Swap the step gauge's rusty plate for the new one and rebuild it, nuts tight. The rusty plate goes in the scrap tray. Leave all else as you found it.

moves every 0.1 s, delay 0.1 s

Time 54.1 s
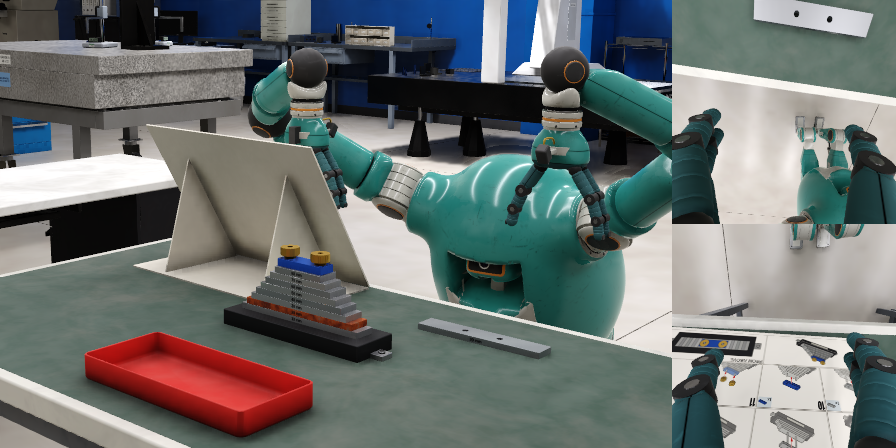C512 R487588725500600499582500442126t500425646i512574647m488574647e466559791 L585584645501600501419500558126t500575645i512426647m488426647e648559666

hold
R500498500 L500498500
R500494501e499499498 L500494501e500494502
R501489501e498496497 L500488501e501488503
R501484500e499491497 L501483501e501483503
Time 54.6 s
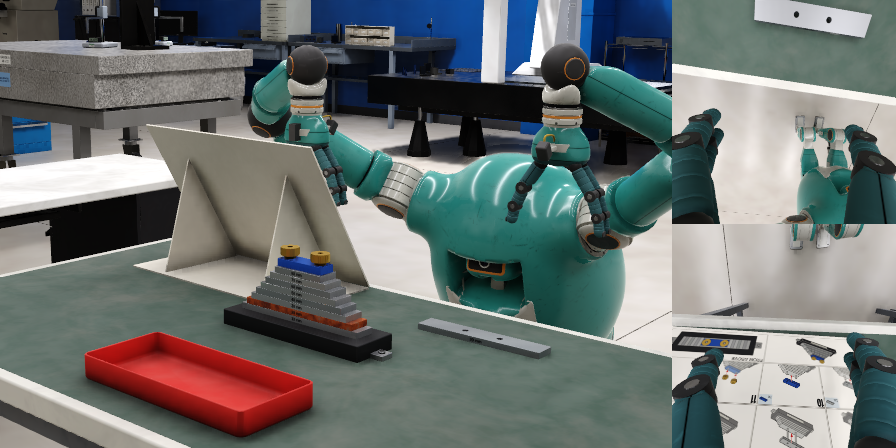C512 R487586726500600499582500442126t500425646i512574647m488574647e466558791 L585582645501600501419500558126t500575645i512426647m488426647e648558666

R500480500e500487497 L501480500e500481503
R500476500e501485497 L500477500e498479503
R500476500e501484497 L500476500499500500500e498478503
R500477500e502483498 L500477500e499478503
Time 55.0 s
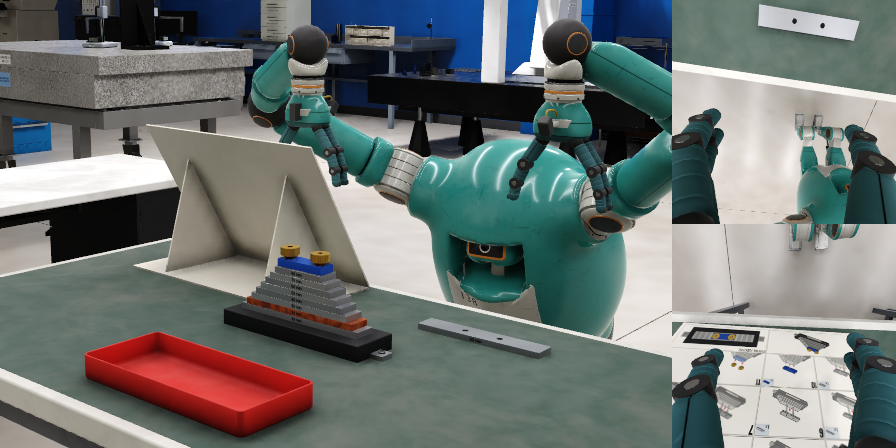C512 R487576726500600499582500442126t500425646i512574647m488574647e466553789 L585572646501600500419500558126t500575645i512426647m488426647e647550668

R500479500499500501500e502482499 L500479500e499479503
R500480500e502483500 L500479500e499480503
R500481500500500500500e502483500 L500480500e499481503
R500481500e502483500 L500482500e500481502
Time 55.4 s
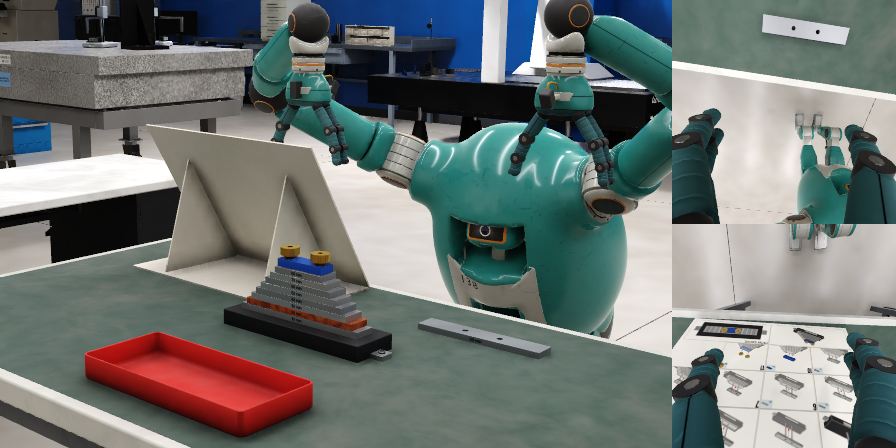C512 R487566726499600499582500442126t500425646i512574647m488574647e467545789 L585562646501600500419501558126t500575645i512426647m488426647e647541669

R500480500e502481500 L500480500e500480502
R500478500e503479501 L500478500e500478503
R500478500e503479501 L500477500e499478503
R500478500e503478501 L500478500e499479503
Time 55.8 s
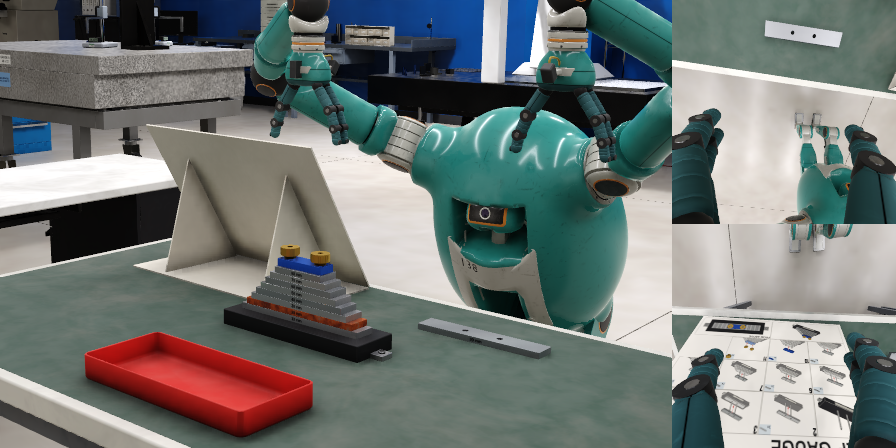C512 R487557726499600499582500442126t500425646i512574647m488574647e468537789 L585553646500600500419501558126t500575645i512426647m488426647e646532670

R500478500e503478502 L500478501e500479503
R501478501e503478502 L500478501500500501500e500478503
R501478501e503479502 L500478500e500479503
R500479500e503479502 L500479500e499480503
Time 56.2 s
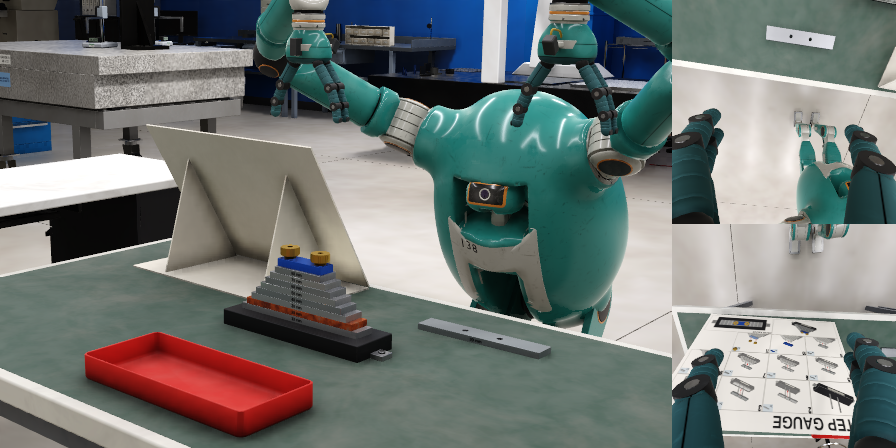C512 R487547726499600499582500442126t500425646i512574647m488574647e469527789 L585543646500600500419500558126t500575645i512426647m488426647e646522672

R500479500499500501500e503479502 L500479500e499479503
R500479500e504478503 L500478500499500500500e499478504
R500480500500500500500e504478503 L501480500e500479504
R500481500e505478503 L500482500e499480504
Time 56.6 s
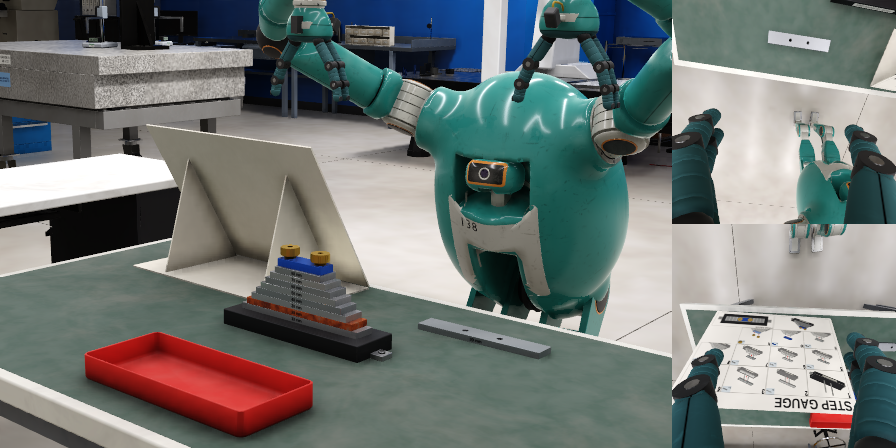C512 R487538726498600498582500442126t500425646i512574647m488574647e471518790 L586534646500600499419500558126t500575645i512426647m488426647e646512673

R500483499e505479503 L499483499e498480504
R499489499e505481504 L499488499501500499500e499481505
R499494499501500499500e504488502 L499495499e499487504
R498501498e501498499 L499502498
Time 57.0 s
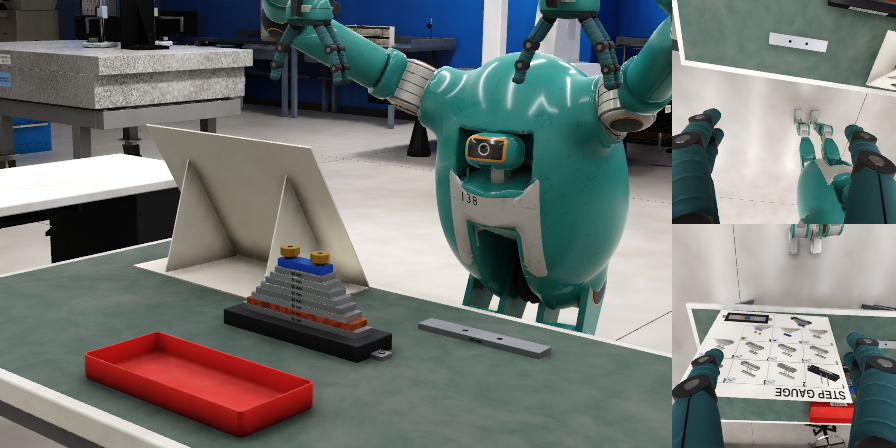C512 R487531726499600498582500442126t500425646i512574647m488574647e473508791 L585527646500600500419500558126t500575645i512426647m488426647e645504675

R498505498e498506497 L499505497
Re500500501 L499497499500500500500
hold
hold
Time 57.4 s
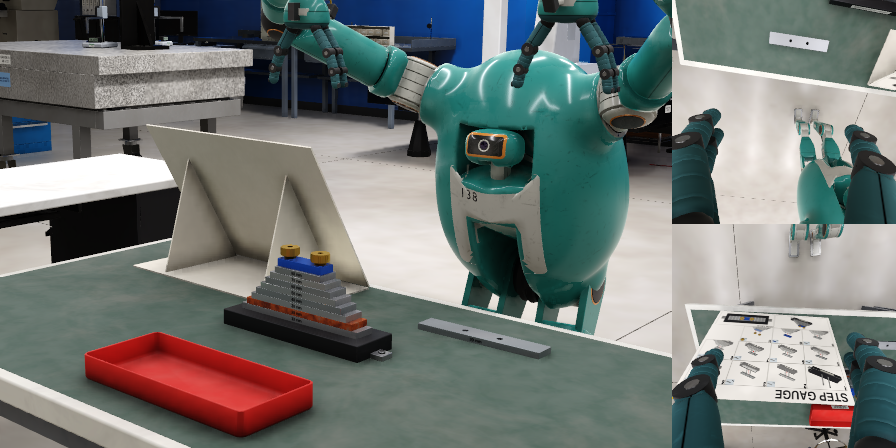C512 R486533725500600500582500442126t500425646i512574647m488574647e473509791 L585529645501600501419501558126t500575645i512426647m488426647e644503675

hold
hold
hold
hold
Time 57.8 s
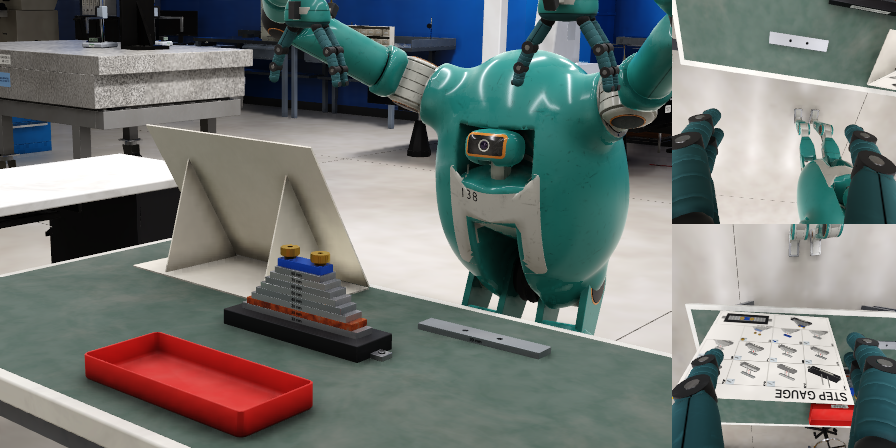C512 R487532725500600499582500442126t500425646i512574647m488574647e473508791 L585528645501600501419501558126t500575645i512426647m488426647e644503675

L501499501
hold
R501499500500499500500t500502500i500498500m500498500 L500500500500499500500t500497500i500503500m500503500
R505500494500487500500t500511500i500489500m500489500e505493497 L497507503500487501500t500489500i500511500m500511500e504495503
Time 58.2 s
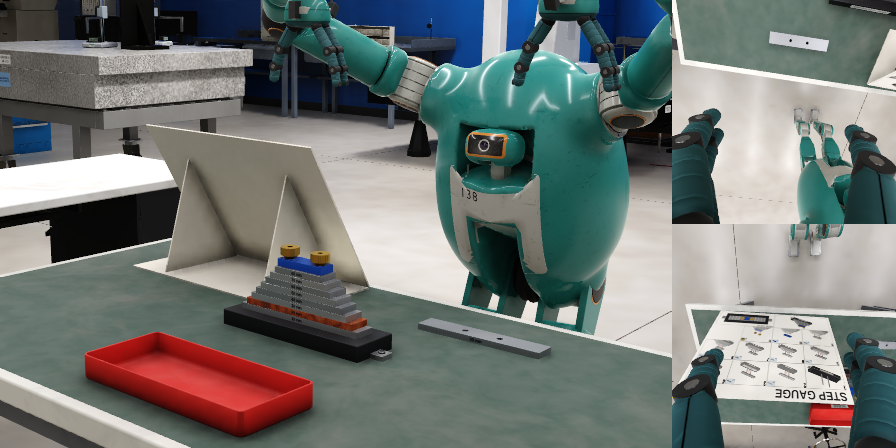C512 R487532725500600499582500442126t500425646i512574647m488574647e473508791 L585528645501600501419501558126t500575645i512426647m488426647e644503675

R510500486500472500500t500512500i500488500m500488500e511485493 L493517508500472501500t500488500i500512500m500512500e509490507
R518500474500460500500t500510499i500489499m500489499e519479484 L489531515500459501500t500490500i500511500m500511500e512490508
R526501464500452500500t500507499i500490499m500490499e526478473 L484544520500452501500t500493500i500511500m500511500e509496504
R531503457500449500500t500506500i500489500m500489500e527490461 L482554522501449501500t500494500i500511500m500511500e505503499
